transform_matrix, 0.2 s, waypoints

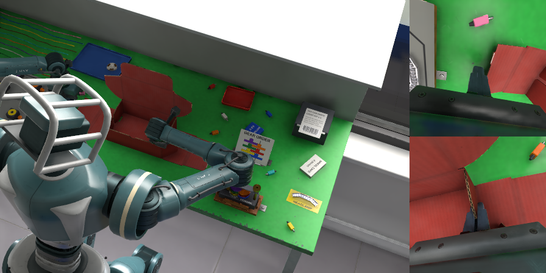R 464 -114 18, 50 1 -86, 3 -100 0, 2. L 441 267 32, 0 -11 -99, 3 -99 11, 0. Base. Camera -507 -585 1511, 55 20 -81, 38 -93 3
right matrix: 0.864 0.026 0.502 0.464 0.023 -1.000 0.011 -0.114 0.502 0.002 -0.865 0.018; gripper: 0.002
left matrix: 1.000 0.026 -0.004 0.441 0.025 -0.993 -0.112 0.267 -0.007 0.112 -0.994 0.032; gripper: 0.000
base: 0.000 0.000 0.000

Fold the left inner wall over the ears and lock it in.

right matrix: 0.857 0.026 0.515 0.464 0.024 -1.000 0.011 -0.115 0.515 0.003 -0.857 0.008; gripper: 0.000
left matrix: 1.000 0.025 0.001 0.442 0.025 -0.985 -0.169 0.262 -0.003 0.169 -0.986 0.014
